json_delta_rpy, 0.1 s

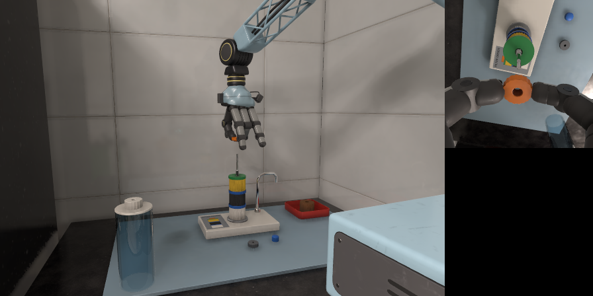R 843 30 312, 0 0 -100, -100 -8 0, 26, tips 0 -27 157, 30 108 170, 0 22 160, -30 95 177. Camera -33 414 415, 93 -35 -13, -36 -93 -1

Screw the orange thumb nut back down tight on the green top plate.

{"arm": {"position": {"x": 0.6, "y": -0.1, "z": -2.1}, "grip": 0.07}}
